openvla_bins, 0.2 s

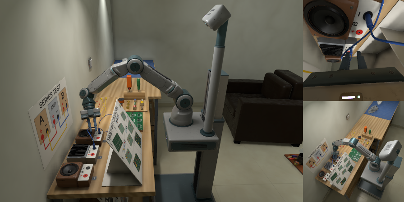R -343 168 1212, 24 94 -24, 92 -15 35, 19. Base. Camera 779, 1 -91 -42

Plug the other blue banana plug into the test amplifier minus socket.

120 102 162 147 123 136 43 128 128 128
